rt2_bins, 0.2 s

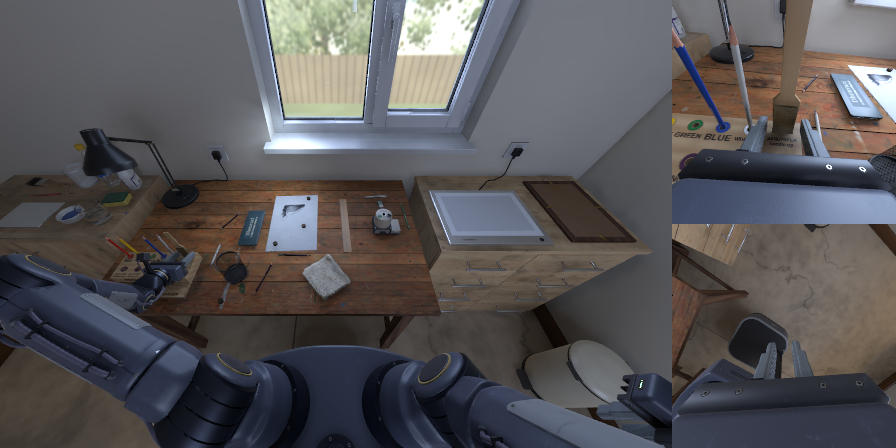R 36 -471 282, 0 0 -100, -76 -65 0, 22. L 493 564 70, 90 0 -43, 0 -100 0, 47. Base. Head 0 50. Camera 48 1 779, 64 0 -77, 0 -100 0

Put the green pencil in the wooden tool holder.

0 128 128 128 128 128 128 204 101 129 142 128 130 130 146 128 128 128 128 128
